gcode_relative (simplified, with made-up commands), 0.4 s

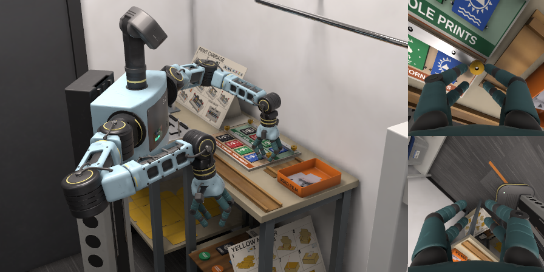R 364 -298 191, 17 0 -98, -98 0 -17, 30, tips 19 -23 131, 19 23 131, -19 23 131, -19 -23 131. L 416 383 30, 0 0 -100, 96 -27 0, 27, tips 19 21 131, 19 -22 131, -19 -21 131, -19 21 131. Base. Camera 636 -1456 1018, -22 87 -44, 97 24 -2

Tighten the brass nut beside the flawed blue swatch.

T1 G91 G1 X0.0 Y-0.3 Z-0.1 A0.0 B0.0 C0.0 S30.4
T2 G91 G1 X14.5 Y6.3 Z0.1 A0.1 B-0.2 C49.8 S26.9
